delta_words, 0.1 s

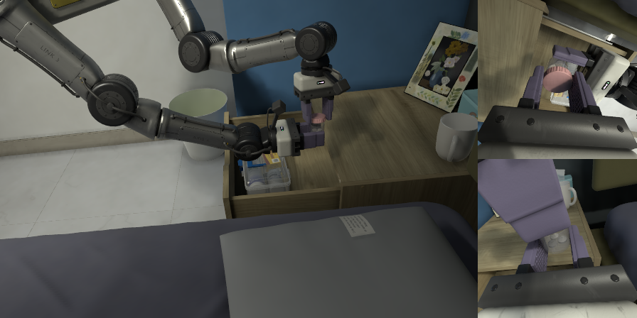R 139 528 788, 100 0 4, 4 0 -100, 33. L 138 476 793, 0 99 -16, -98 -3 -18, 38. Camera 1100, -6 59 80, 99 10 0

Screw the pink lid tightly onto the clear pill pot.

R right 0 close 32 L left 1 down 8 tipaway 0 close 37
